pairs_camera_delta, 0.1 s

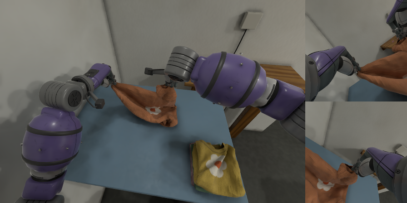R 67 -69 552, -2 56 83, 14 -82 55, 0, tips 13 50 121, 23 50 126, 3 47 125, -13 47 122. L -158 -76 534, 13 18 97, -22 96 -15, 0, tips 12 -49 121, 21 -46 124, 3 -49 126, -13 -47 122. Base. Head 8 48. Camera 545, 0 -67 -74

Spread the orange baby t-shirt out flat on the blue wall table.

R: position x=+1 y=-12 z=-12 rotation rx=+1.5 ry=+0.2 rz=-0.2 grip=+1 thumb thumb_x=+8 thumb_y=+33 thumb_z=-22 index index_x=-5 index_y=-28 index_z=-16 middle middle_x=+3 middle_y=-13 middle_z=-8 ring ring_x=+0 ring_y=+0 ring_z=+0 | L: position x=-4 y=-10 z=-3 rotation rx=+0.0 ry=-0.1 rz=+0.0 thumb thumb_x=+9 thumb_y=-34 thumb_z=-23 index index_x=-4 index_y=+23 index_z=-14 middle middle_x=+3 middle_y=+15 middle_z=-9 ring ring_x=+0 ring_y=+0 ring_z=+0 | base forward=+0 left=+0 turn_left=+0.0
